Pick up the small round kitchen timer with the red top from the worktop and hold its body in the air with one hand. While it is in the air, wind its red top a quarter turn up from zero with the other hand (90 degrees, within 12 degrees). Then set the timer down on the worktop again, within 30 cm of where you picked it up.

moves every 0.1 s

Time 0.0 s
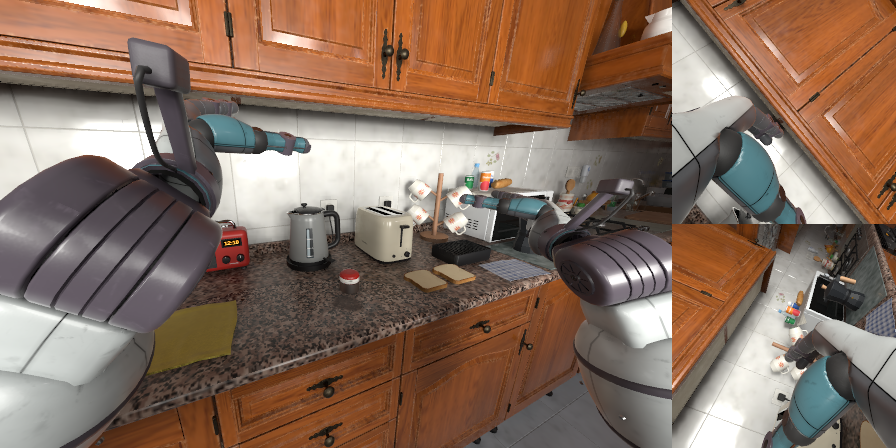C515 R580524378447483583584506554119t521486652i530630654m506630655e621634279 L467490340550483585583538459119t521513652i530370654m506370654e385596279

hold
Ri499500500m500498500
Ri497500500m500476498
Ri494500500m501446482
Ri493500499m502433454
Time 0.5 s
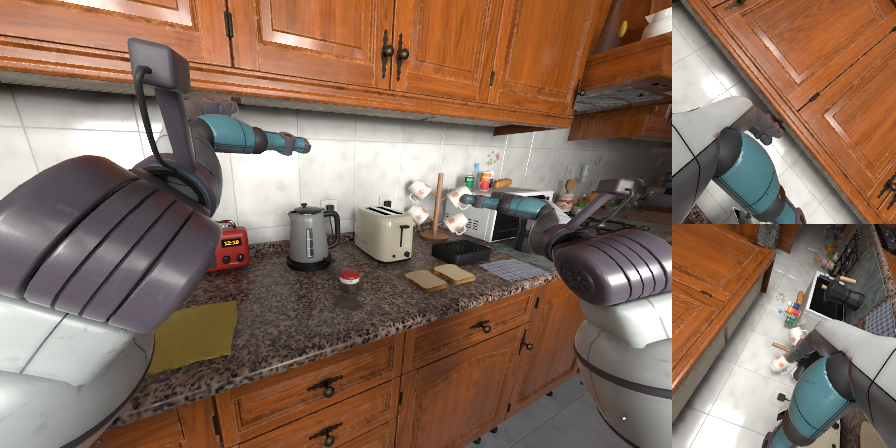C515 R580524378447483583584506554103t521486652i526629653m506590645e621634279 L467490340550483585583538459119t521513652i530370654m506370654e385596279

Rm502451448
Rm502478462
hold
Rm501498492
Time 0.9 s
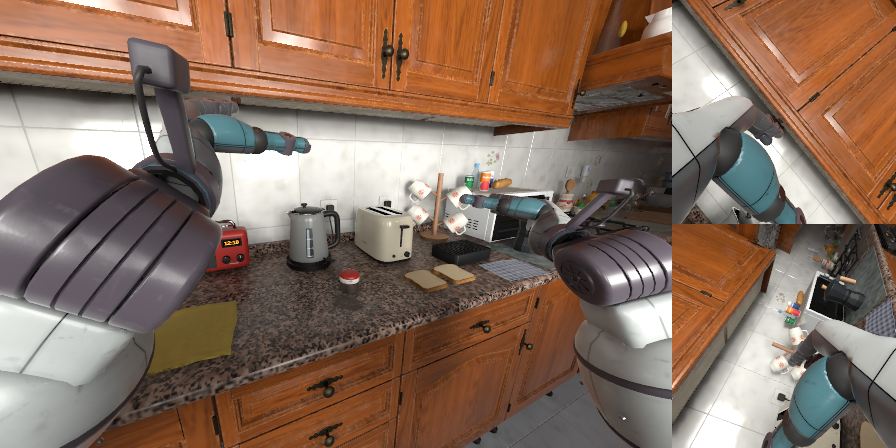C515 R580524378447483583584506554084t521486652i522625654m508555598e621634279 L467490340550483585583538459119t521513652i530370654m506370654e385596279

Ri499499500m500500494
R495503501499500499500t500503501i499496500
R487507504498499498500t500504501i500496500m500500498
R478512506496499497500t500504501i500499499
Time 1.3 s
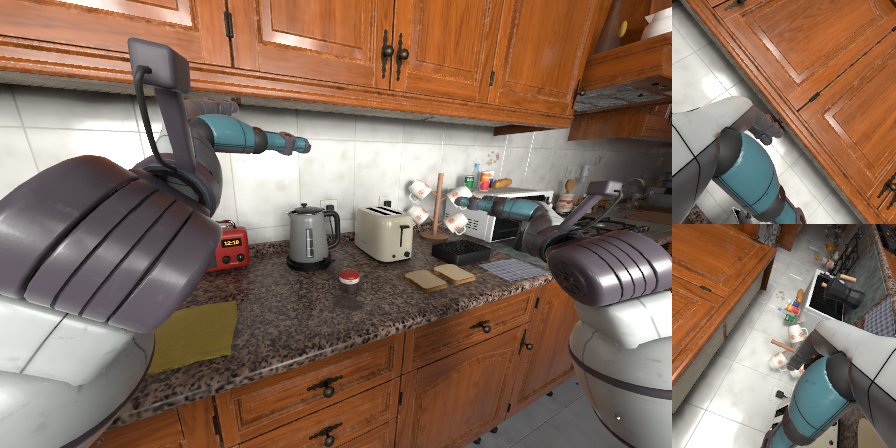C515 R577526379446485583583505555076t522489653i522617656m509555593e621634280 L467490340550483585583538459119t521513652i530370654m506370654e385596279

R470516508495498495500t500504501
R464519510493497493500t500504500i500505498e507488509
R460522512490496491500t500511502i500498500m500500499
R458524512488495489500t500501500i500507498m500500501
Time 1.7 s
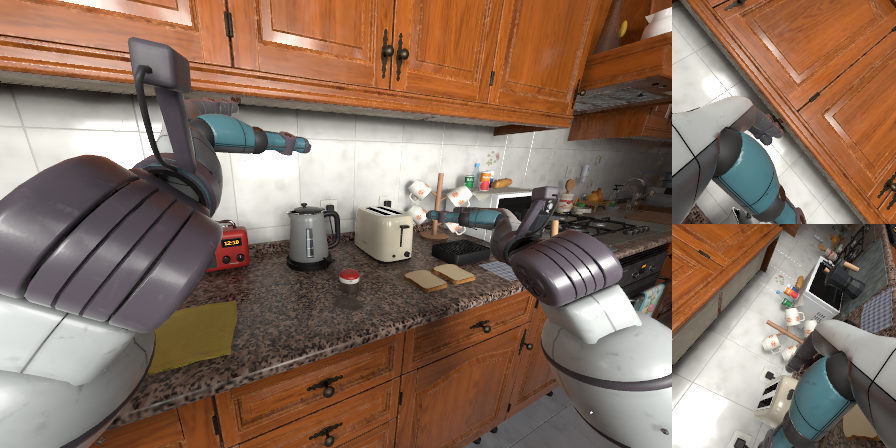C515 R562535383442500582582503558066t522497654i522612657m509554592e622630284 L467490340550483585583538459119t521513652i530370654m506370654e385595279

R458525512487495488500t500501500i500506498m500500501
R459525512487494487500t500513501i500496500m500500498
R461525512487494487500t500499500i500508498m500500499e507470524
R461526512486494487500t499500500i500507499e503471526
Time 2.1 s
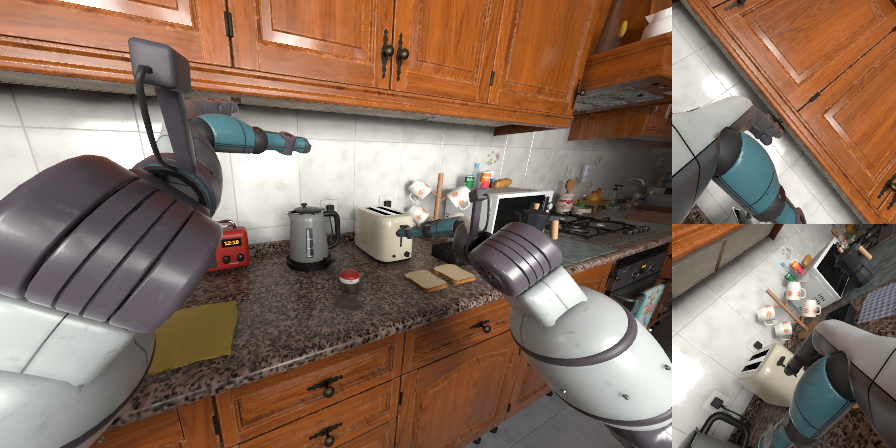C515 R545547388439524575578500563062t521501655i522611657m509554592e625620293 L467490340550483585583538459119t521513652i530370654m506370654e386595279

R461528512486495488500t500509501i500498500m500500498e496475528
R461530512487495488500t501525501i501480502m500500496
R463531512488495489500t501529500i501473501
R466530512490495490500t500486498i499513497m500500503
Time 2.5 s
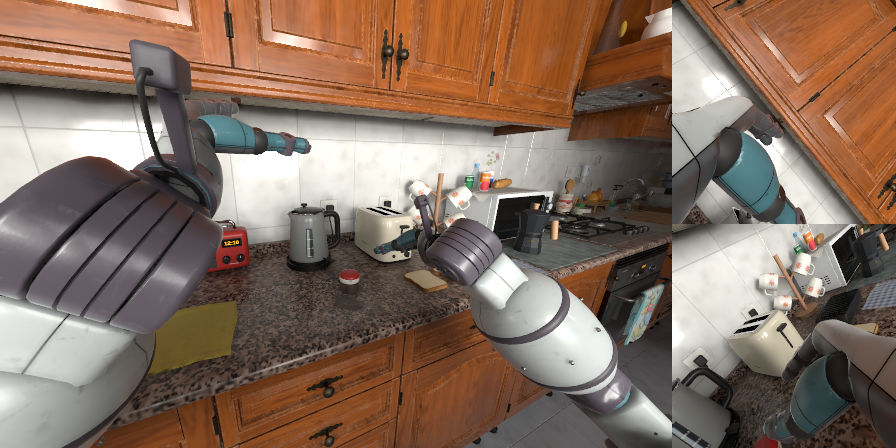C515 R530560392440546565574500568030t522523655i523594658m509554588e621613304 L467490340550483585583538459119t521513652i530370654m506370654e386596279

R469529511491496492500
R474527509494497495500
R478525507496498497500i500508498e487506506
R483523505498499498500t500497499e491506503
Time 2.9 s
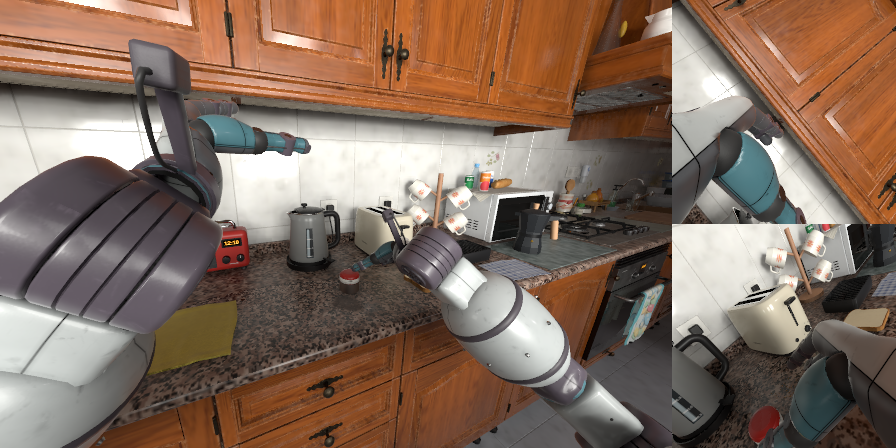C515 R520571396442555559571500570070t521497654i521620655m509554593e614614309 L467490340550483585583538459119t521513652i530370654m506370654e386596279

R486519504e492507501
R490513503
R495506502
hold
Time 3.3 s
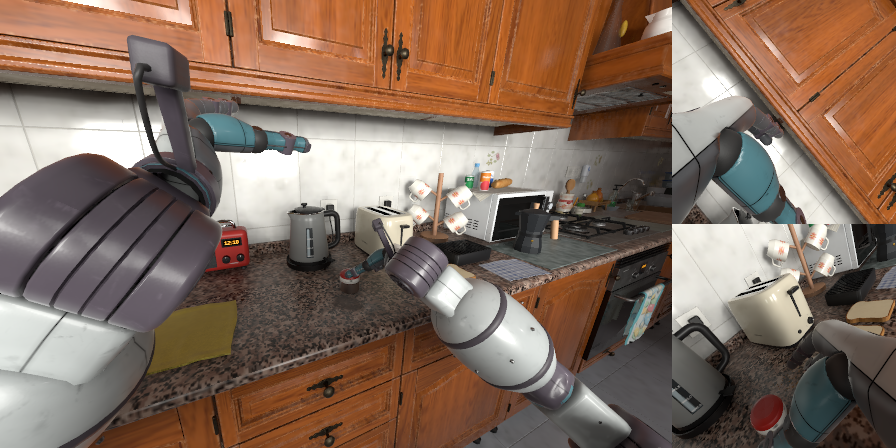C515 R516576397442556559571500571071t521496653i521620655m509554593e611616309 L467490340550483585583538459119t521513652i530370654m506370654e386595279

hold
hold
R499509502501500502500t500503500i500498500
R496519505503500504500t500506500i500494500
R493529508506500506500i500495500e503522478
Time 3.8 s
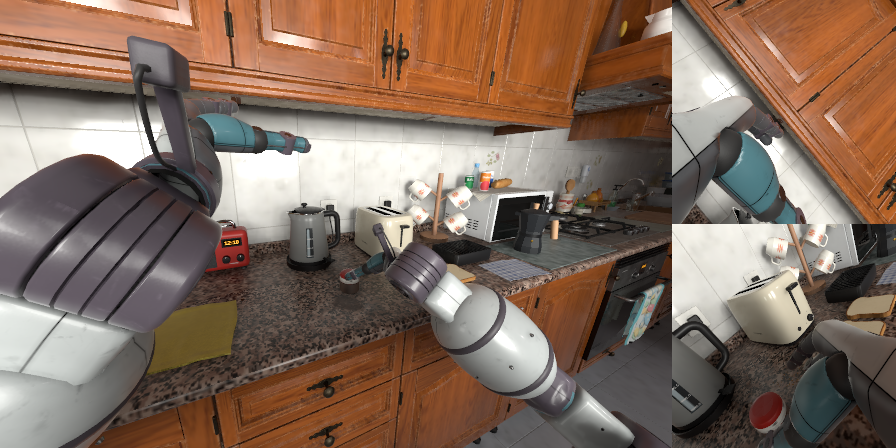C515 R516578397441554559571501571069t521497653i521619655m509554593e612619307 L467490340550483585583538459119t521513652i530370654m506370654e386595279

R491533511509500508500t500505500i500495500e502526473
R490533512509500509500t500505500i500495500e498527474
R489529512508501508500t500509501i500491501m500500499e493525479
R488522512t500501500i500499500m500500501e489518489
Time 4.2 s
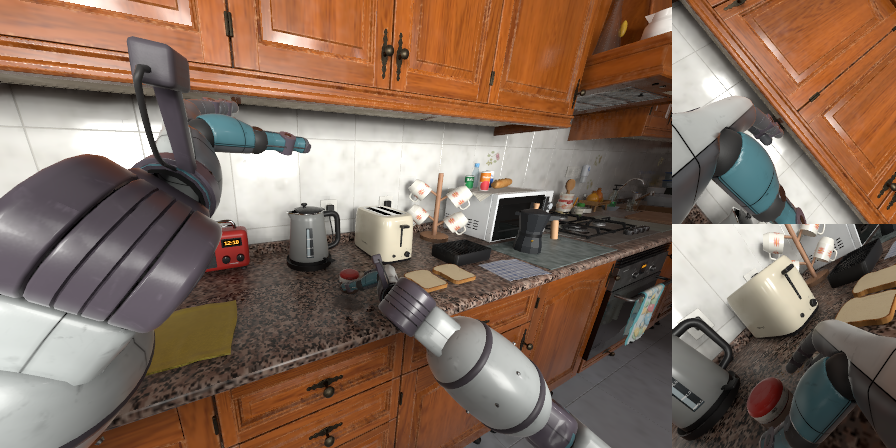C515 R511591402435540565571500570056t522506653i522610655m509554593e611629297 L467490340550483585583538459119t521513652i530370654m506370654e385595279

R488517511502500502500t500504500i500496500m499500500
R490512510t500513500i501488500m500500497
R492508508t500503500i500498500m500500499
R496503505t500496500i500505500m500500501
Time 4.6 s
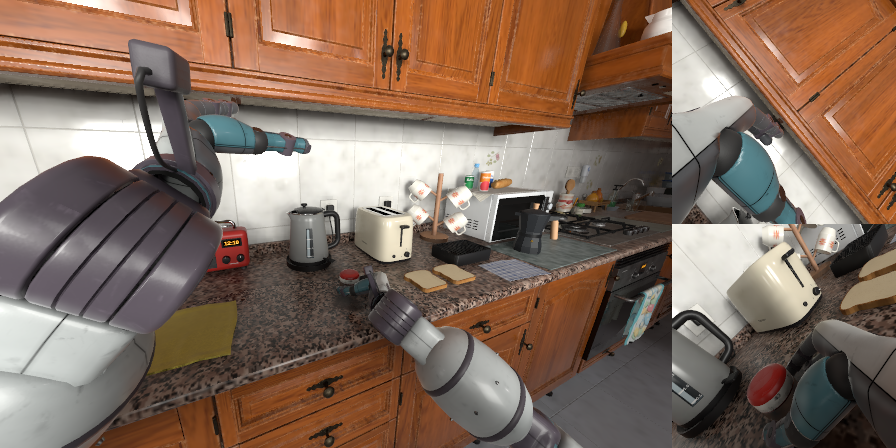C515 R507596406435538565571500571044t521514654i522602655m508555591e606633297 L467490340550483585583538459119t521513652i530370654m506370654e385596279

Rm500500502
R500500500
hold
hold
R500500500t500503500i500499500
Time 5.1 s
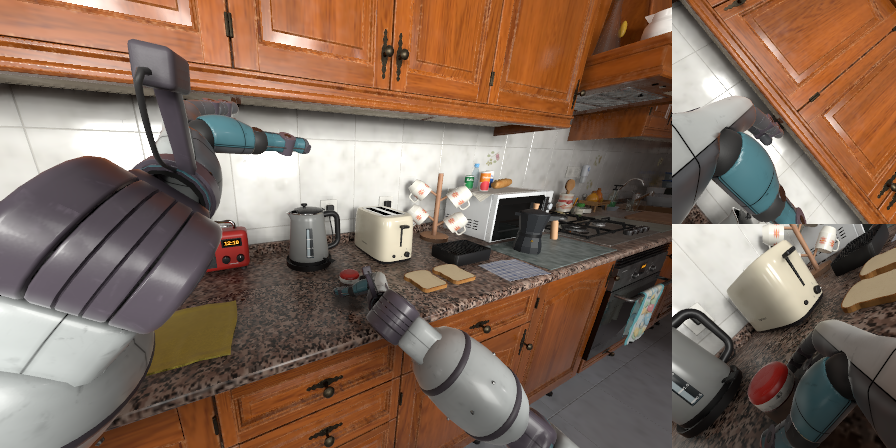C515 R507597407435538566571500571055t521506654i522610655m508554593e606633297 L467490340550483585583538459119t521513652i530370654m506370654e385596279

Rt500507500i500495500
Rt500510500i500492500
Rt500510500i500490500
Rt500510500i500490500
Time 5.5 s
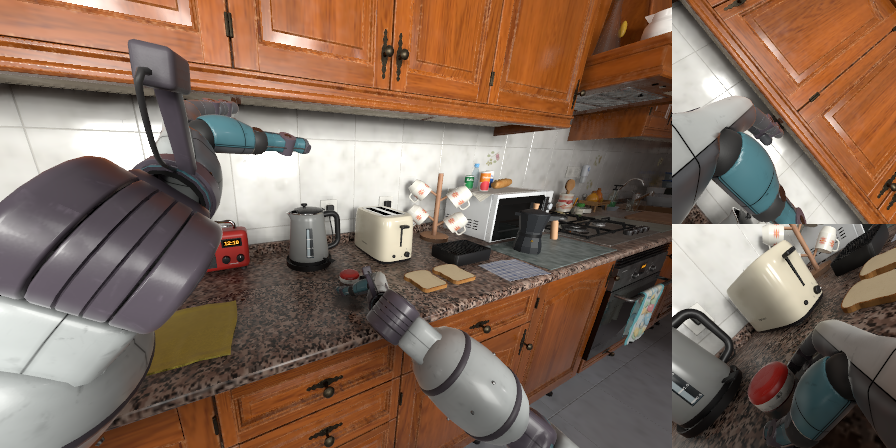C515 R507597407435538566571500571041t521517654i522601655m508554593e606633297 L467490340550483585583538459119t521513652i530370654m506370654e385596279

Rt500509500i500490500
Rt500501499i500497499
Rt501514498i502485498m500500497
Rt502528494i504471494m500499496
Rt503536492i505466492
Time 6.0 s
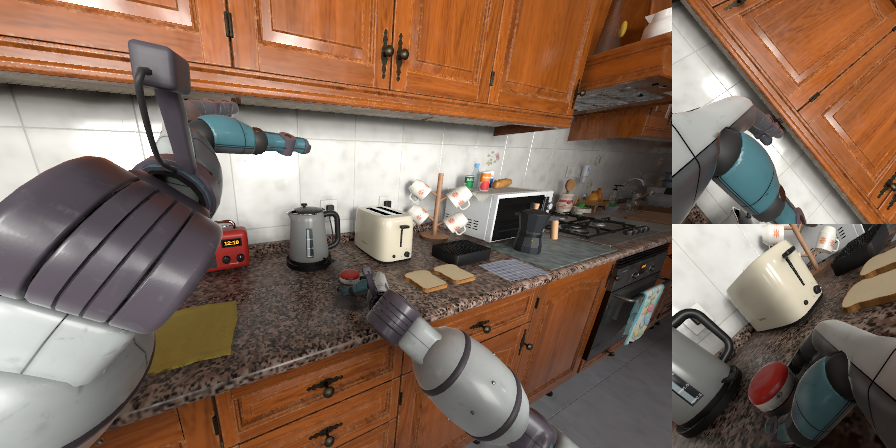C515 R507597407435538566571500571034t521520653i522596655m508554590e606633297 L467490340550483585583538459119t521513652i530370654m506370654e385596279

Rm500500496
Rt503539490i505463490m500500496
Ri505462490m500500496
Rm500500496
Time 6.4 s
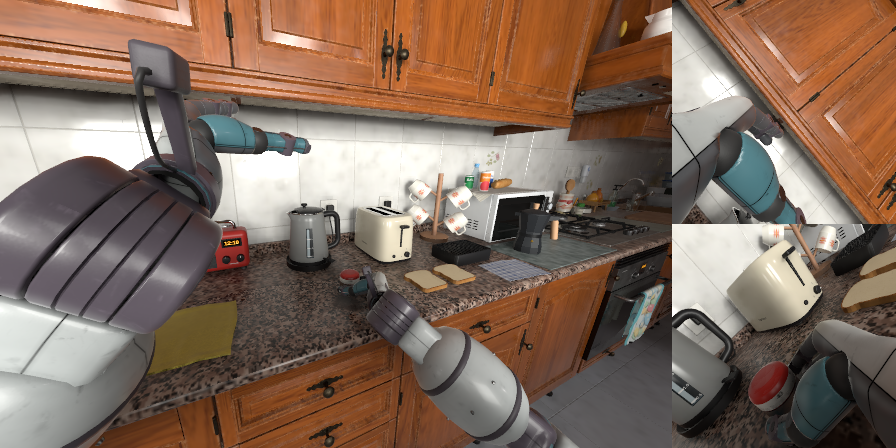C515 R507597407435538566571500571034t521521653i521596654m508554585e606633297 L467490340550483585583538459119t521513652i530370654m506370654e385596279

hold
R500498500t503536491i505464491m500500496 L499501500t500499501i500501501m500502500
R501491498t503534492i505466492m500500496 L494507502497500501500t500495501i500505501m500505500
R502481495501500500500t503533492i505467492m500501497 L489515503493500502500t500492501i500508501m500508500
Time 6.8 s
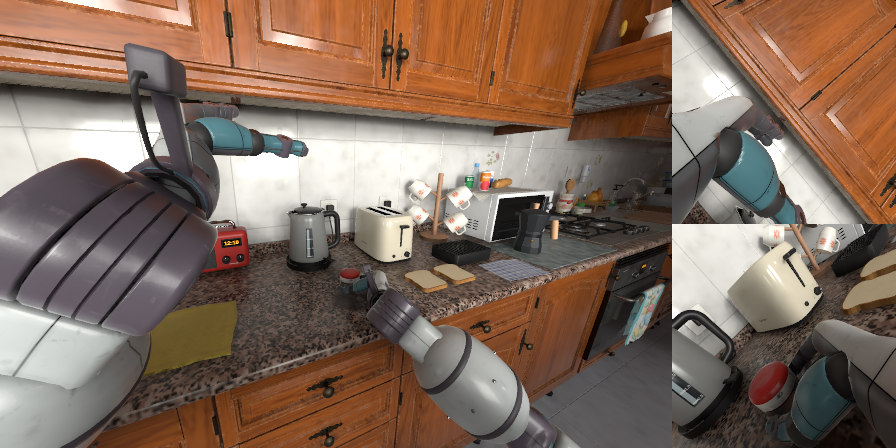C515 R507596407435538566571500571034t521521653i521596654m508554581e605633297 L466491340550484585583538458119t521513652i530373655m506372654e385596278

R499470490502498498500t504532493i505468493m500501498e505487511 L485520505489500503500t500489501i500509500m500510500e483498488
R494463485503495495500t503531493i504469493m500502499e508481515 L484523506486500503500t500488501i500505499m500511500e481494488
R488463483505491491500t503530493e510477516 L485524508484500504500i500503498m500505500e482490490
R483467482507488489500i504470493e511477515 L486525508482500505500t500496499i500499499m500504500e485488492
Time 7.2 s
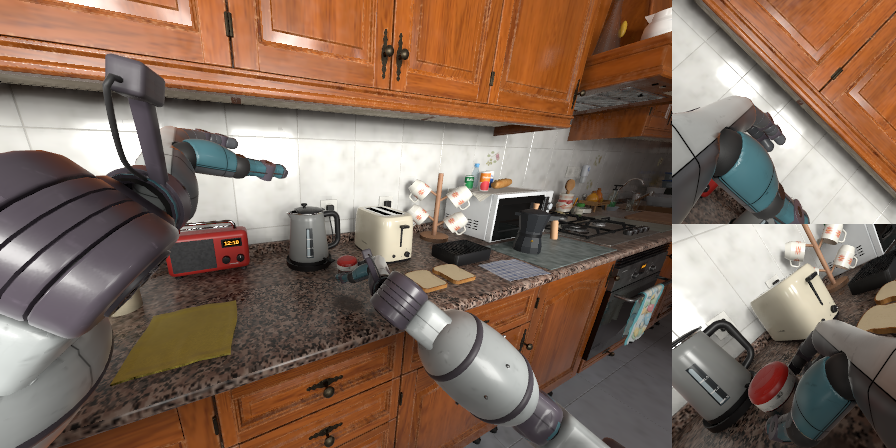C515 R504581401433540562564490576035t521521653i521596654m508556579e608626302 L460502343551504586581532451093t521497655i530384655m506384654e378595273

R479473483507486488500e512477513 L488523509481500505500t500505498i500502499e487484496
R478478484507486488500e511477512 L490522509481500505500t500502499
R478481485508486488500e510478511 L491522510481500505500t500499500i500501500m500501500
R477484485508486488500t503531493i504469493e508480511 L491523511480500506500t500489501i500504501m500504500
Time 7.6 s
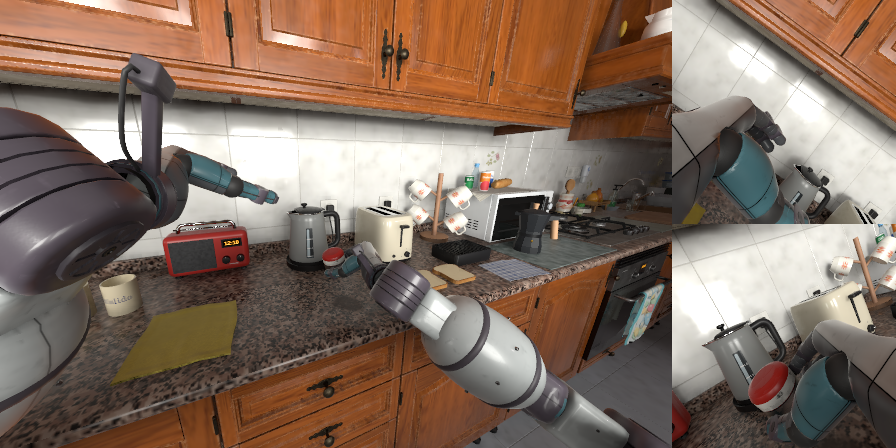C515 R494572394429546554546472584035t521521653i521596654m508556579e612617308 L456513347550530582579524443093t521499653i530385655m506385654e374589272

R476486486508486488500e507480511 L492521511480500506500t500499500i500500501m500501500
R475487486507486488500 L493522511481500505500i500500499
R475488486507486488500 L494522511481500505500i500498499m500498500
R474489485508486488500 L494524512482500505500e501485505
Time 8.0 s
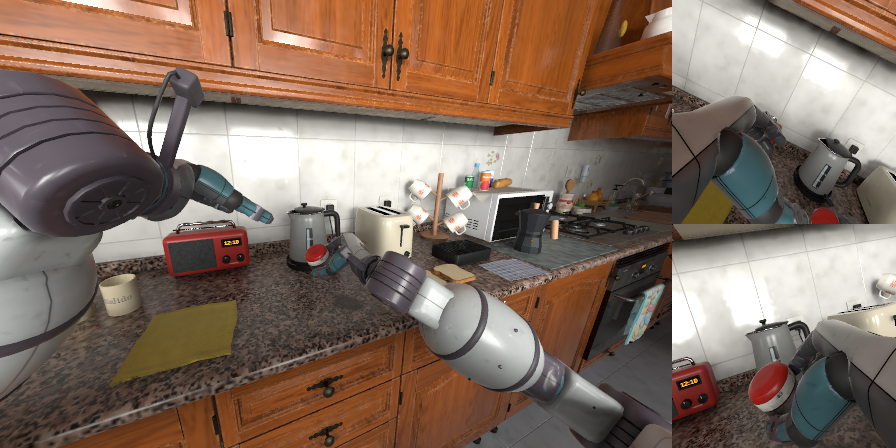C515 R484567388429553546524457587035t521521653i521596654m508556579e613610313 L453523352547554570577514438091t521498653i530386654m506386654e373583274

R474490486507487489500 L495523512483500505500e495479502
R474491486506488490500 L495524512484500505500e489475497
R474492487505489491500 L495523512486500504500e487474495
R475493487505490492500 L495523512488500503500e488477494
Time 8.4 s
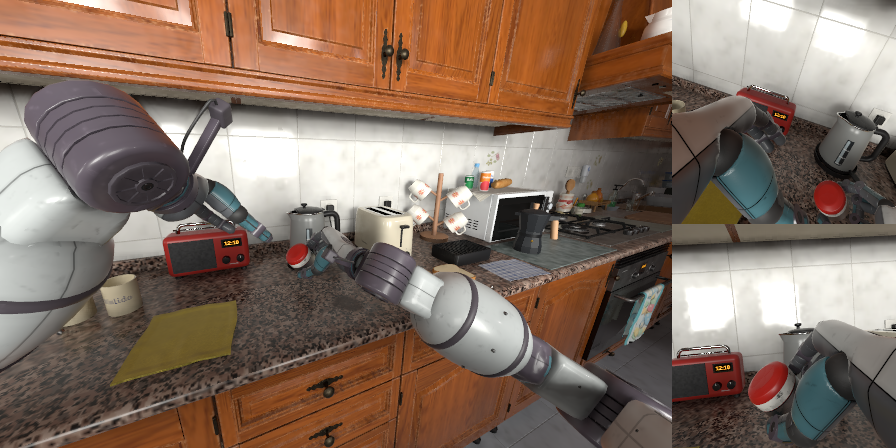C515 R475565383430559540506448585035t521521653i521596654m508556579e611604318 L451532356543568559577506436092t521498653i530386654m506386654e370575273

R476494488504492494500 L496522511491500502500e493488496
R479495490503494495500 L497519510495500502500e498498498
R488497494 L498512506498500501500
L499504502499500500500
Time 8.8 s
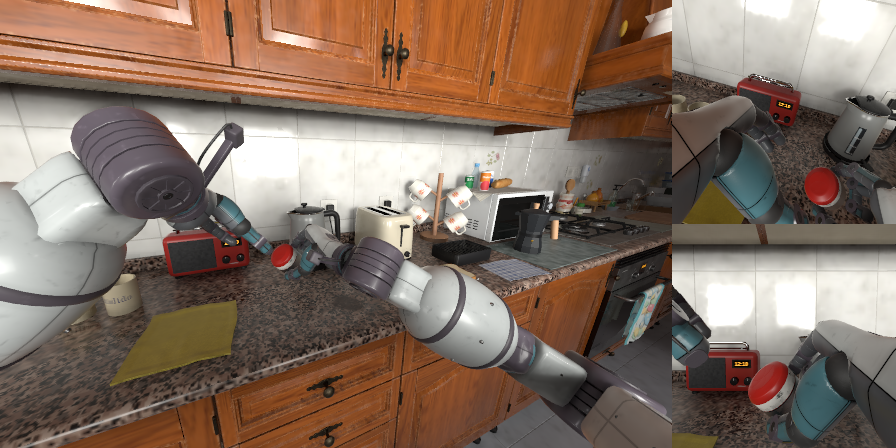C515 R467563379432563537494445583035t521521653i521596654m508556579e606601322 L450540359542574552577502436092t521498653i530386654m506386654e368572272

R500499499
L501499499
hold
L503503503t500497500i500505500m500504500
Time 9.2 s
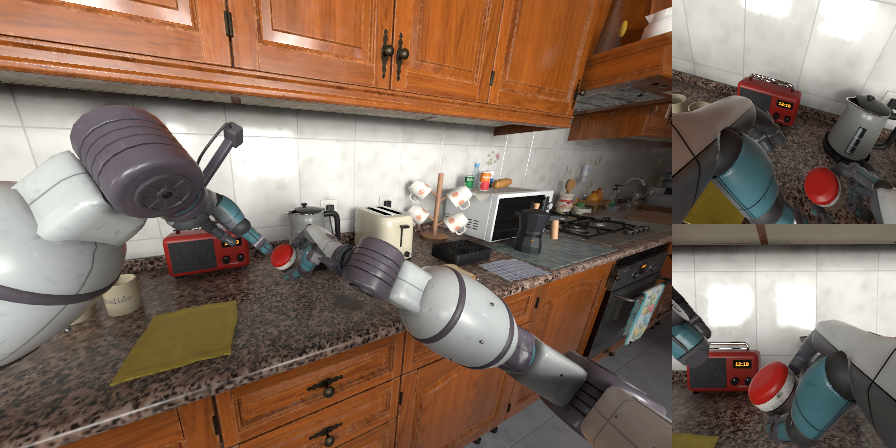C515 R467563379432563537494445583035t521521653i521596654m508556579e606601322 L450540359542574552577502436092t521498653i530386654m506386654e368572272

L508506509t500496500m500505500
L513511515t500496500
L516516520t500497500i500504500m500501500
L516519520t500489501i500508501m500503500
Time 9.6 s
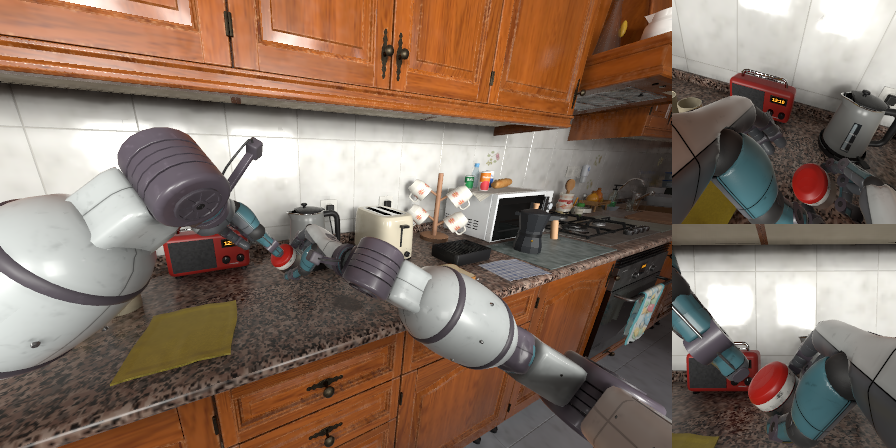C515 R467563379432563537494445583035t521521653i521596654m508556579e606601322 L455545366542575552577502436082t521494653i530392654m506390654e372574275

L515520519t500501500i500500501m500501500e510507507
L513518516t500501500i500497500
L510516513m500499500
L508514510
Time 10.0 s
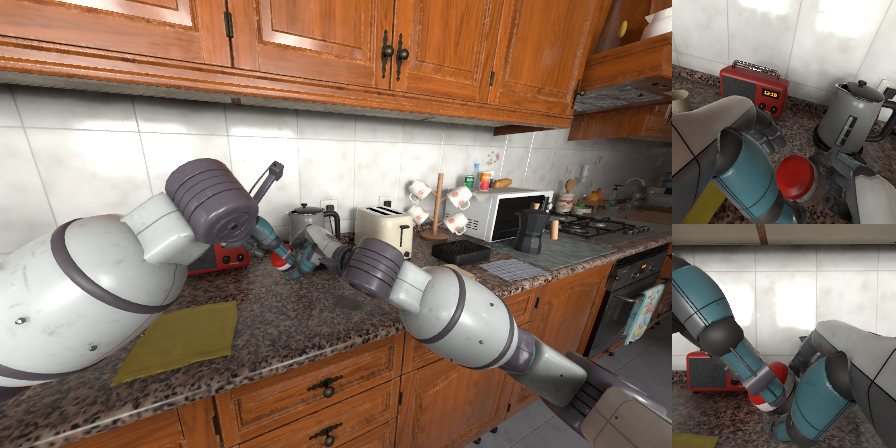C515 R467563379432563537494445583035t521521653i521596654m508556579e606602322 L460552372542575552577502436082t521493654i530391655m506391654e376578278

L506511508
L505507505
hold
hold
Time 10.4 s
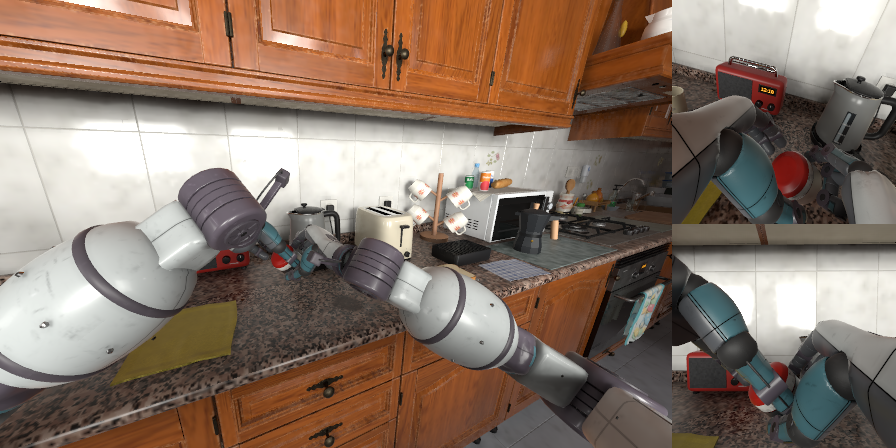C515 R467563379431563537494445583035t520521653i521596654m508556579e606602322 L461555374542574552577502436082t521493654i530391654m506391654e377579279

R500498499500500500500 L500501500
Lt500501499
Lt500500499i500502500m500502500
Lt500496500i500506500m500505500
Lt500492500i500509500m500509500
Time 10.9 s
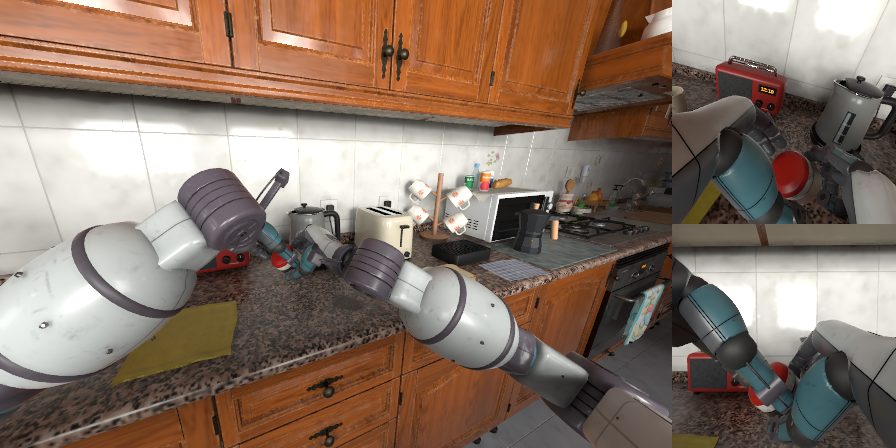C515 R467563379431562537494444583035t520521653i521596654m508556579e606602322 L461555374542574552577502436077t521491653i530394654m506394654e377580279

Lt500489500i500511500m500510500
Lt500488500i500511500m500511500
Lt500489500i500505500m500505500
Lt500502500i501500500m500505500
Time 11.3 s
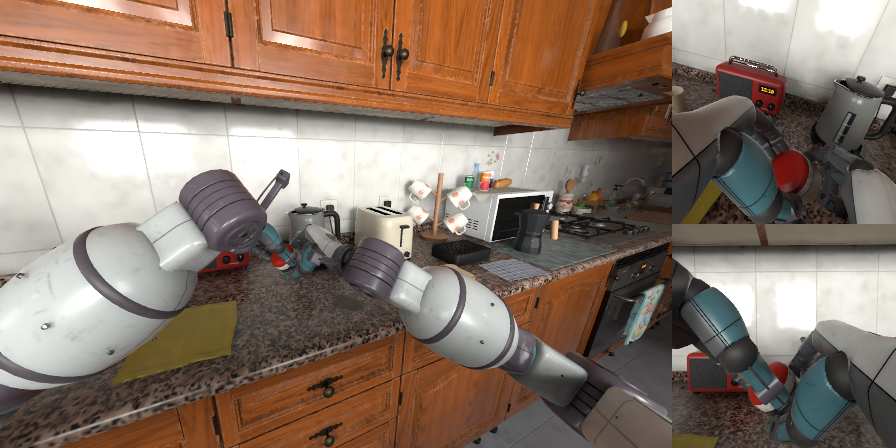C515 R467563379431563537494445583035t521521653i521596654m508556579e606601322 L461555374542574552577502436057t521481653i530403655m506405654e377580279

Lt500499500i500503500m500501500
Lt501490499i500510499m500503499
Lt502479497i499515498m500505498
Lt502477496i500515497m500506498
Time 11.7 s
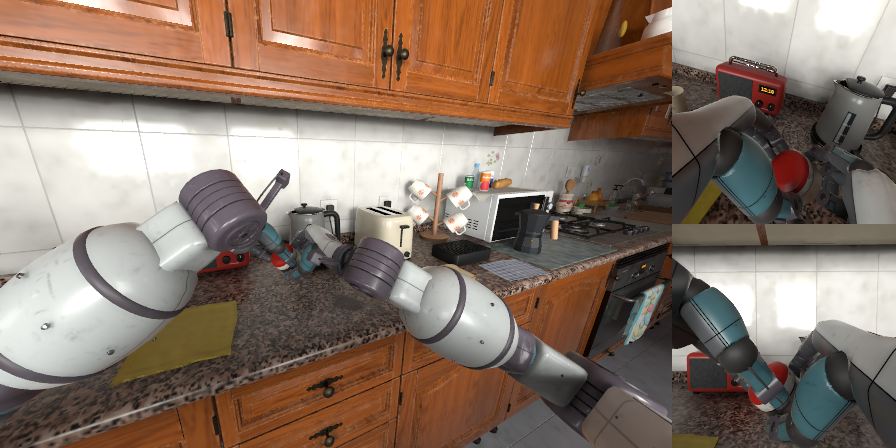C515 R467563379431563537494445583035t521521653i521596654m508556579e606601322 L461555374542574552577502436053t521480653i530404655m506408653e377580279

Lt502476496i500518497m500507499
R500500500
hold
Li499518497
hold
L500500500502503503500
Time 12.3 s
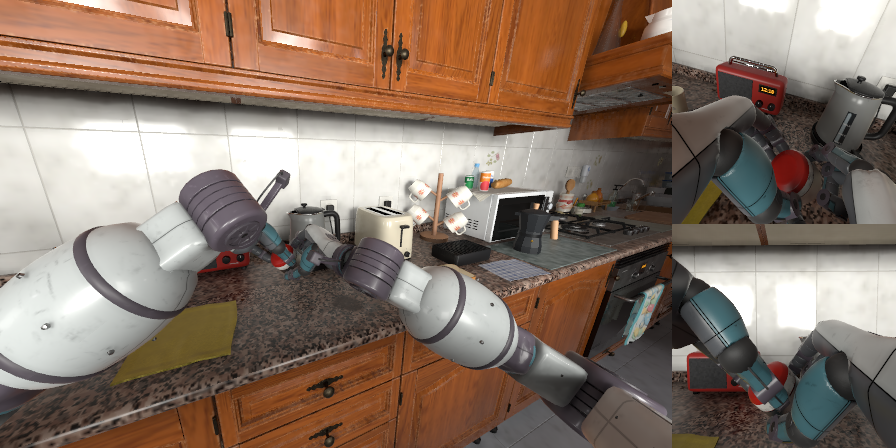C515 R467563379431563537494445583035t521521653i521596654m508556579e606602322 L461555374542574552577502436052t521480653i530405655m506409654e377580279

L500500500505509507500
L500500500509516511500
L500500499512521514500e476502476
L500500499514524516500
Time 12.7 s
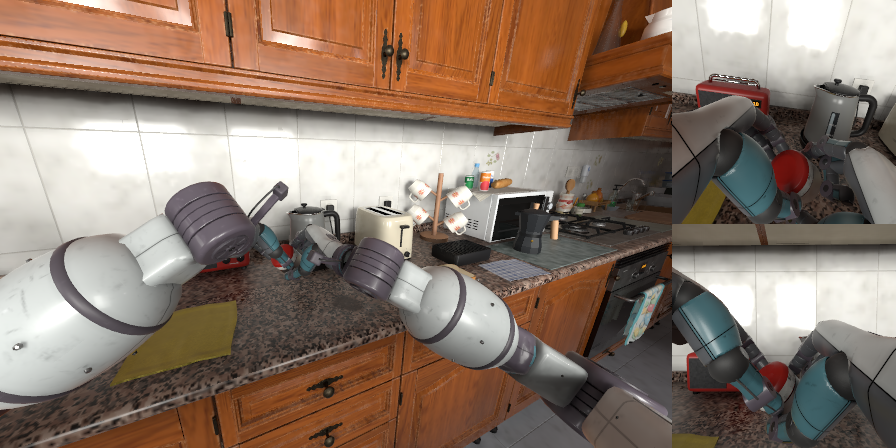C515 R467563379431563537494445583035t521521653i521596654m508556579e606602322 L461555374541575552562520424052t521480653i530405655m506409654e371580273

L500499499515527518500
L500500499516530519500e472500468
L500500499517531520500
L500501499517531520500
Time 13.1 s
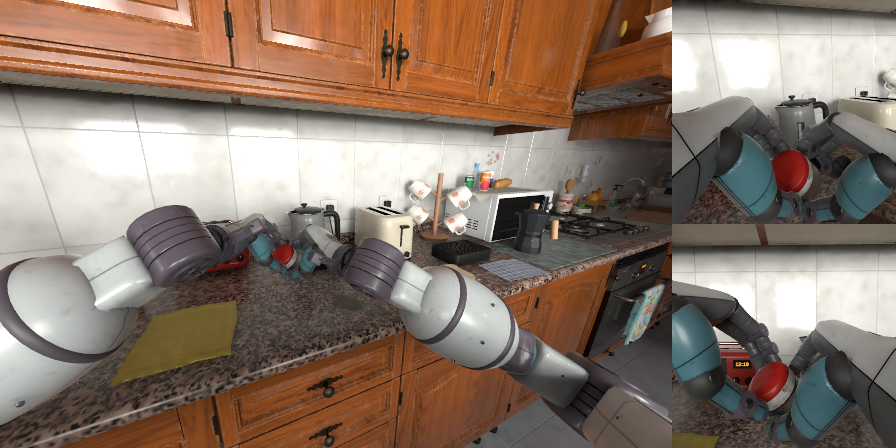C515 R467563378431563537494445583035t521520653i521595654m508556579e606602322 L461555374540575553520549415052t521480653i530404655m506409654e361579262

L501501498516531520500e476481474
Rt504531493i504471493 L502501498515530519500
L501501498514528517500
L501500499512525514500
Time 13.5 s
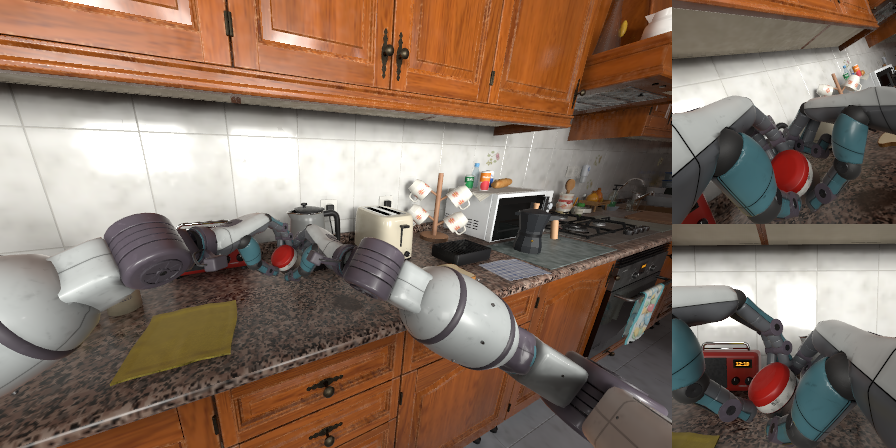C515 R467563378431563537494445583036t521519653i522594654m508556579e606602322 L462555374540575553472565430052t520479653i530404655m506409654e352569253

L500500499510521512500
Rt504535493i504472494 L500500499507515509500
hold
hold
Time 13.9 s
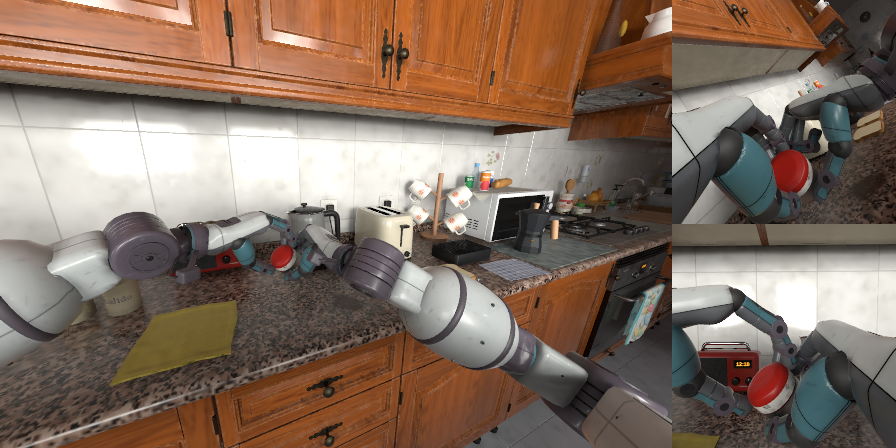C515 R467563378431563537494445583036t521518653i522593654m508556579e606602322 L461554374541574554450567445052t520479653i530404655m506409654e350560251

hold
L501501499499501500500t503483498i499514498m500505499
L501501499500502501500t501494500i500505500m500502500e499494499
Lt500501500i500499500m500499500
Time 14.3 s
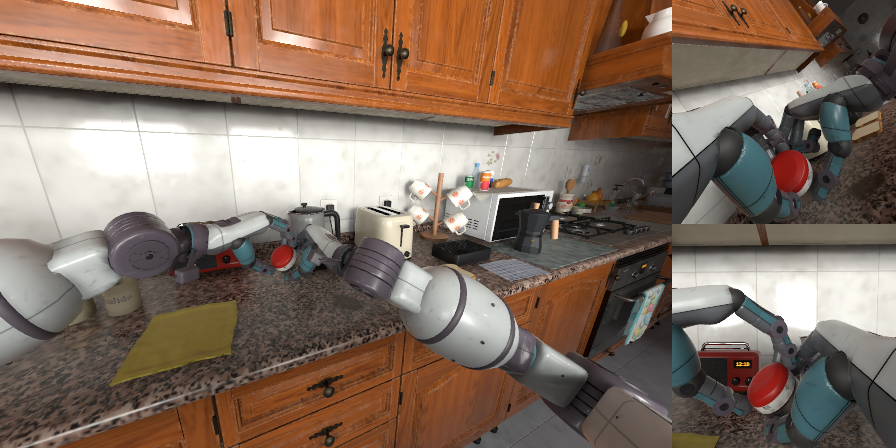C515 R467563378431563537494445583036t521518653i522593654m508556579e606602322 L462554374541574553449567446053t520480653i530404655m505409654e350559251

hold
Rt505534493i504473494 Lt500501500m500499500
L500499498t500501500i500500499
L497494494t500503500i500498500m500498500
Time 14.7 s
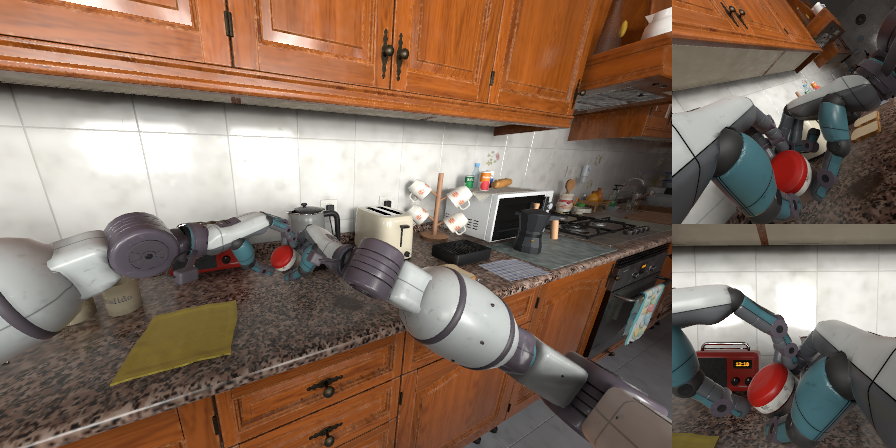C515 R467563378431563537494445583036t521518653i522594654m508556579e606602322 L462554374541574553449567446057t519481653i530402655m505406654e350559251

L492487489t501506500i500494500m501492500
L486479484t501508500i500490500m501487500
R501499500 L482475481t502510500i500489500m501486500
R508501504499502502500 L479474479t501511500i500490500m500488500
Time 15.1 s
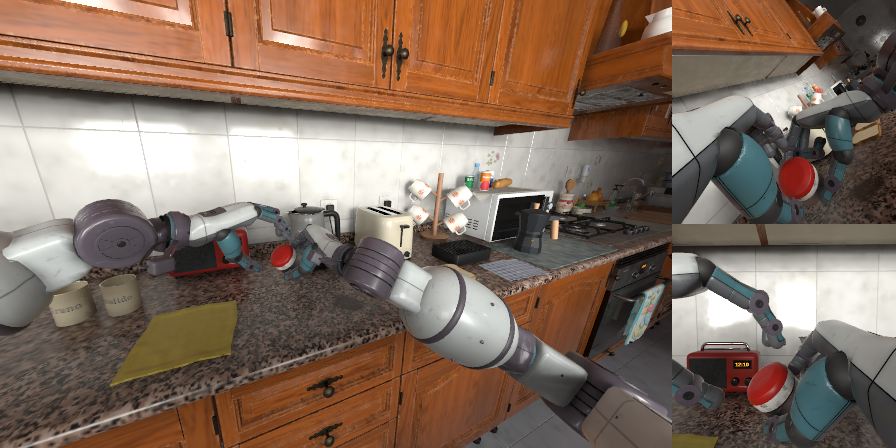C515 R467563379431563537494445583036t522519653i522594654m508556579e606601322 L457547368541574553449567446076t520489653i530392655m506394654e346556245

R517504509497504504500t503533493 L478476479t501511500i500490500m500490500e488489476
R525506512496507507500e517505487 L479477480t500510500i500492500m500492500e489490477
R529507514495510509500 L480481483e492493481
R530508515494512510500 L482485486t500503500i500499500e493496483
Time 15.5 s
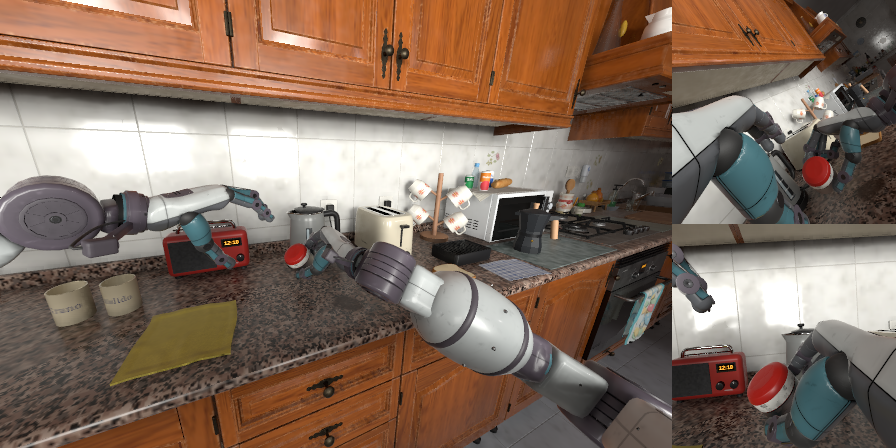C515 R476565383429558540506449586036t522519653i522594654m508556579e612603318 L448538360541574553449567446099t521502653i530382655m506383654e342552236

R529509515493512511500 L485489489m500499500e495498487
R527510515493513512500 L491494494e497499492
R526511514493513512500 Le500499499
R525512514493514512500
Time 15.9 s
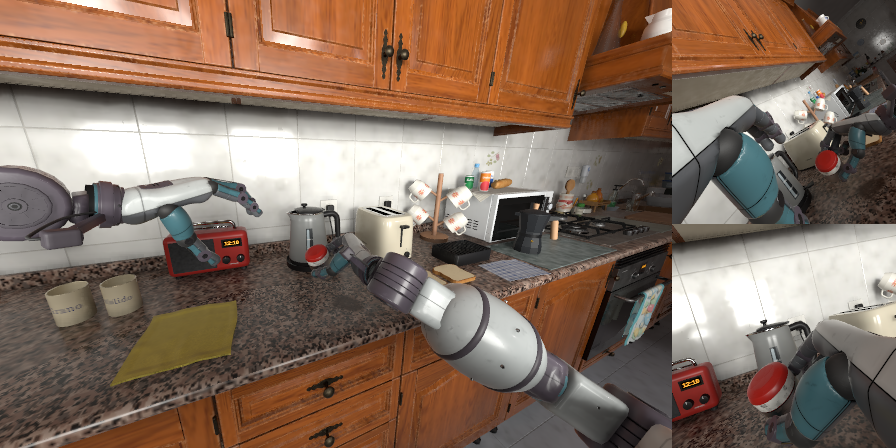C515 R487569389428551547529460587036t522519653i522594654m508556579e615610311 L444535357541574553449567446100t521502653i530382655m506382654e340551232

R524513513492514511500
R522513513492514511500
R522514514493513512500
R521517514493513512500t502533493i504473494
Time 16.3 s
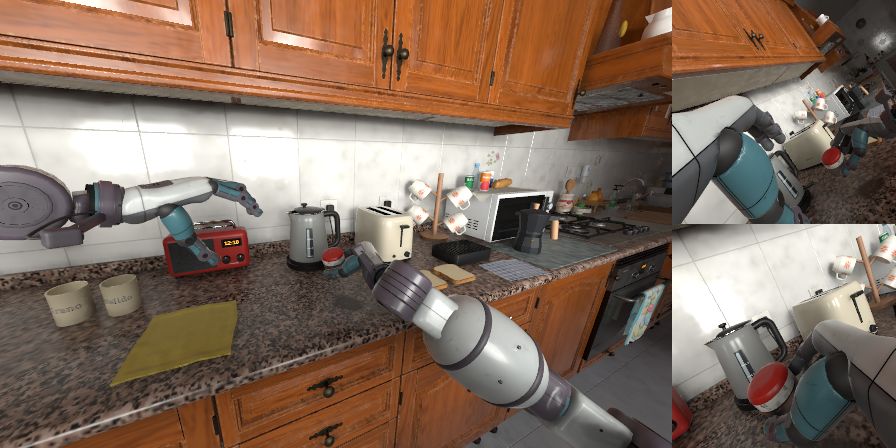C515 R496573394429545554547474584036t522519653i521594654m508556579e613618307 L444535357541574553449567446100t521502653i530382655m506382654e340551233

R521520515493513511500e491519490
R518521515493513511500e490518491
R516524514493512510500
R512527513494510508500
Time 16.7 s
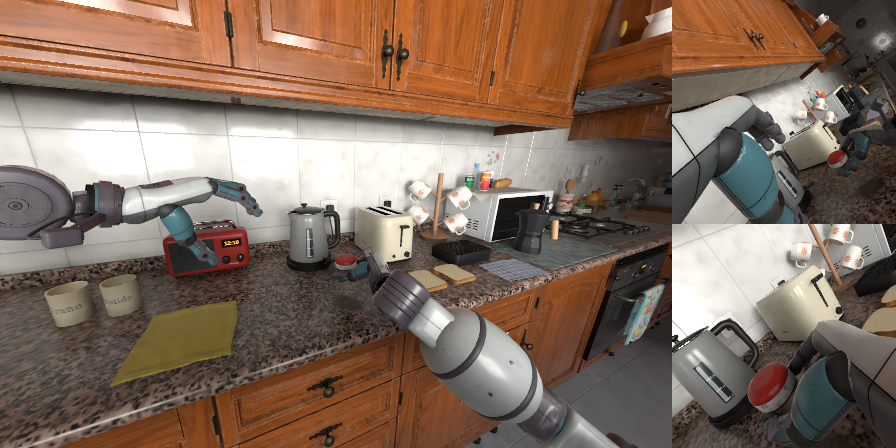C515 R505582401432539562565493575036t521519653i521594654m508556579e609625302 L444535357541574553449567446100t521502653i530382655m506382654e340551233

R508529513496508506500
R504527511498505504500e494514491
R501523508e499508492
R500518505e500505494
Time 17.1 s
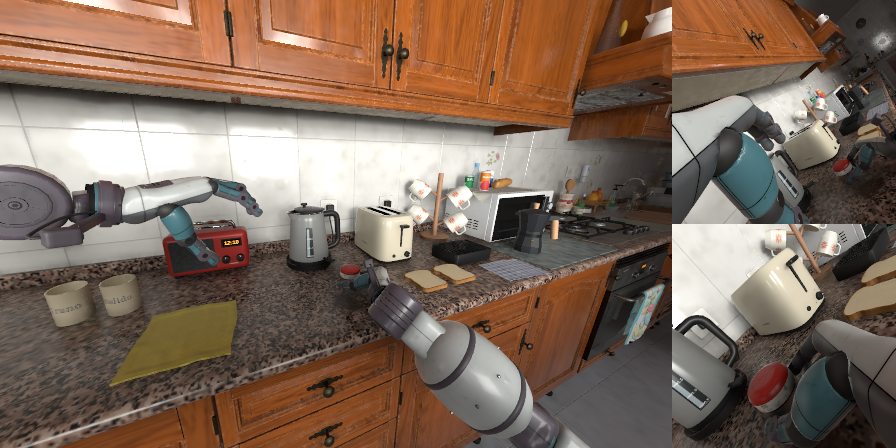C515 R507593406434537566571500571036t521519653i521594654m508556579e607631298 L444535357541574553449567446100t521502653i530382655m506382654e340551232

R499513503e499505495
R499507501e499503498
R499502500
hold
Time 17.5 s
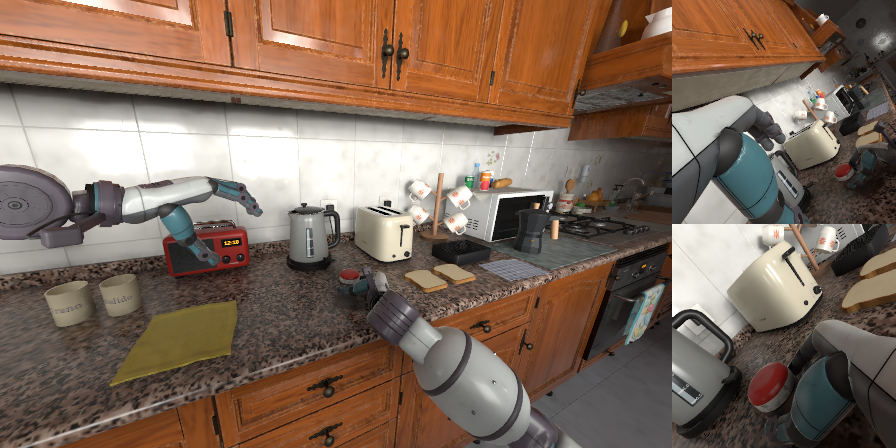C515 R507596407435537566571500570036t521519653i521594654m508556579e606632297 L444535357541574553449567446100t521502653i530382655m506382654e340551233

hold
Rt501517498i502486498
Rt500499500i500499500
R501500500i500501500
Rt500499500
R501500499
R501500498t500499500i500501500
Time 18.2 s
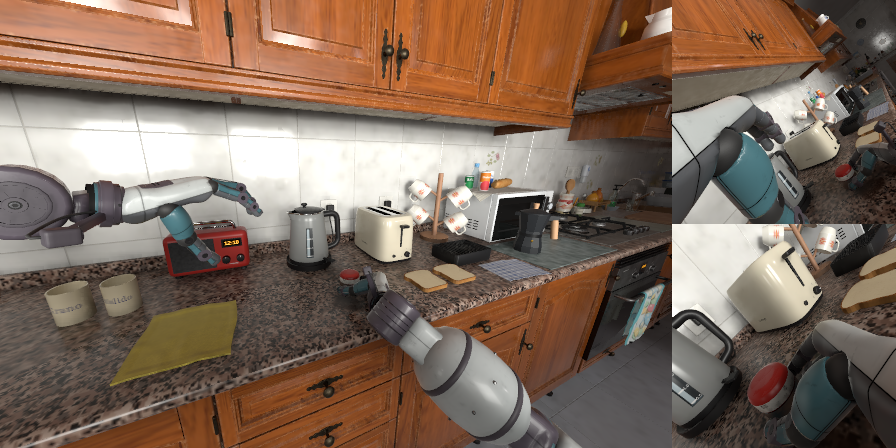C515 R507596407435537566571500570039t521517653i521597654m508556579e607632297 L444535357541574553449567446100t521502653i530382655m506382654e340551233

R506497494t500496500i500504500m500500501
R511492488t500492500i500509500m500499506
R518485482499500499500t500491500i500511500m500500507e520490494
R521480479498500498500t500491500i500511500m500500507e524484497
